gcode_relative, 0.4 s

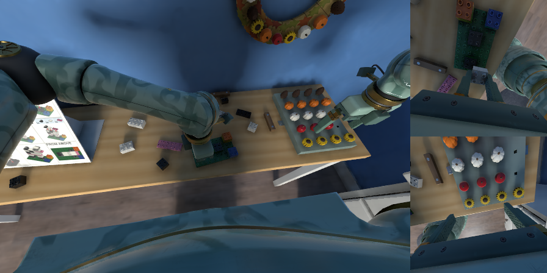R 354 -446 140, 0 0 -100, 0 -100 0, 110. L 347 -18 82, -1 -1 -100, -99 -15 1, 31. Base. Camera 165 -9 530, 47 -6 -88, -13 -99 0

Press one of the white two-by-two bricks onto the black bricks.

T2 G91 G1 X14.1 Y-0.7 Z-1.6 A0.0 B0.0 C0.0 S0.0
